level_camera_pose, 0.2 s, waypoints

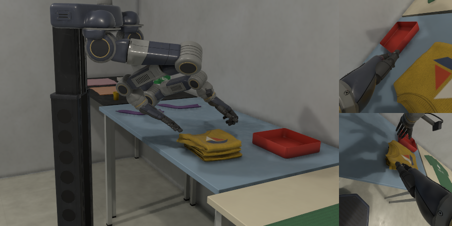R -50 483 1517, 0 100 1, 99 0 14, 30, tips 55 104 74, 27 144 97, 4 153 102, -17 144 98, -40 123 85. L 242 482 1642, 0 100 -1, -99 0 -14, 0, tips 64 -95 80, 23 -81 105, 5 -84 111, -13 -78 106, -32 -69 91. Base. Camera 564, 1 25 97, 100 -2 0
R488621629500600501599500514030t500500500i500500500m500500500r500500500l500500500 L561621661500600499401500486000t500500500i500500500m500500500r500500500l500500500 B500500500

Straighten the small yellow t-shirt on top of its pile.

R487622629500600500598500521029t501500501m500500499 L560622660500600500402500478000
